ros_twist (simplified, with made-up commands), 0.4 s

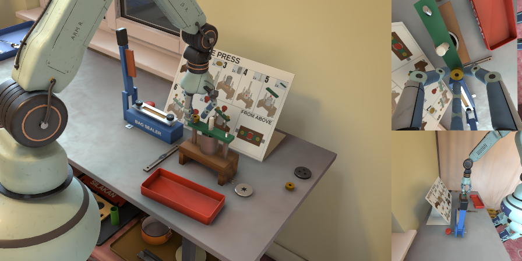R 438 -92 920, 0 0 -100, -61 79 0, 31, tips 0 -24 146, 20 12 147, -20 12 146. Base. Camera -400 -683 1586, 67 47 -58, 60 -80 5

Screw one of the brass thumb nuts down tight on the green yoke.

twist: {linear: {x: 0.000, y: 0.000, z: -0.016}, angular: {x: 0.00, y: 0.00, z: 0.69}}
gripper: {position: 0.021}
thumb: {thumb_x: 0.000, thumb_y: 0.001, thumb_z: 0.000}
index: {index_x: -0.005, index_y: -0.004, index_z: 0.000}
middle: {middle_x: 0.012, middle_y: -0.009, middle_z: 0.000}
cmd_vel: {linear: {x: 0.000, y: 0.000}, angular: {z: 0.000}}
